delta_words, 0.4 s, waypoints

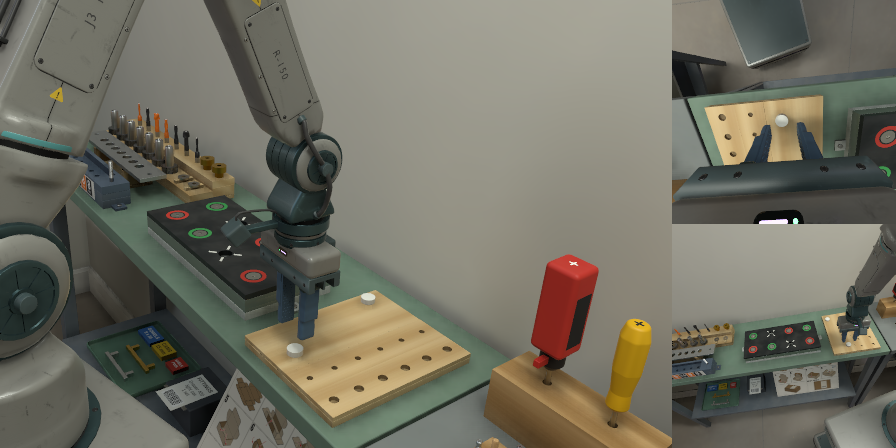R -21 487 756, 0 100 0, -60 0 80, 36. Base. Camera 552, 3 42 91, 100 -6 0

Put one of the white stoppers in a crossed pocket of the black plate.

R right 1 down 11 near 3 tipaway 0 B500500500
